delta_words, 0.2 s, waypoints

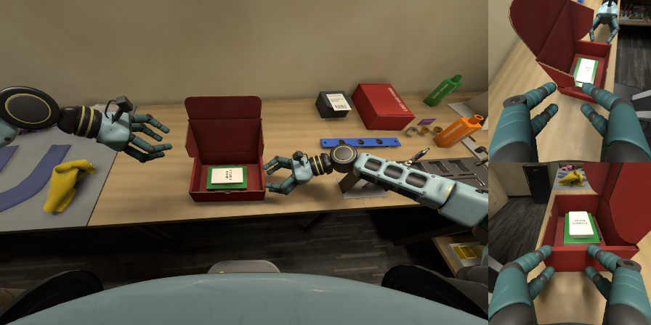R 85 507 279, -88 48 -2, -2 0 100, 48, tips 18 -32 131, 19 32 131, -19 32 131, -19 -32 131. L -216 351 300, 62 73 29, 31 12 -94, 36, tips 19 25 131, 19 -27 132, -19 -26 131, -19 25 131. Base. Head -1 56. Camera 584, 0 83 56, 100 0 0

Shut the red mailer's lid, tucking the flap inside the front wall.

R down 11 near 2 tipright 1 open 3t497495501i500499500m500500500r500500500 L right 13 up 62 away 18 tipnear 1 cw 10 tipleft 20 close 1t500501499i500502499m500500500r500500500 B500500500
